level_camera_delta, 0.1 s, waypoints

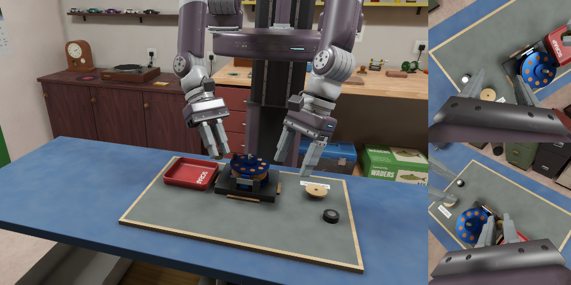R 14 319 637, 33 77 -54, -86 1 -51, 20. L 177 327 596, -29 95 -15, -54 -3 84, 65. Base. Camera 441, 0 42 91, 100 -1 0

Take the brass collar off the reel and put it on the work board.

R475513491499507501495 L480490516495506509500 B500500500
